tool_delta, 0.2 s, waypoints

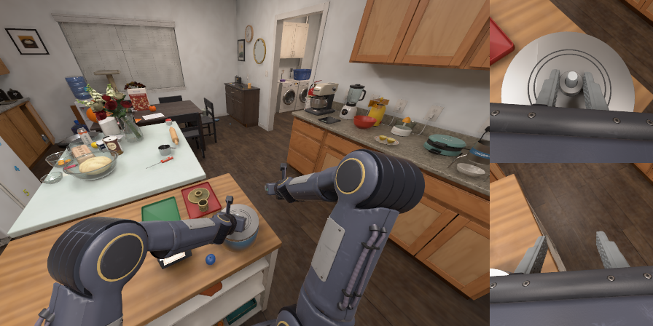R 139 541 600, -7 64 76, 100 0 9, 66. L -33 611 483, 23 66 72, 95 0 -30, 31. Base. Camera 730, 0 56 83, 100 0 0

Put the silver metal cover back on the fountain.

R500500500 L500500501500500500525 B500500500
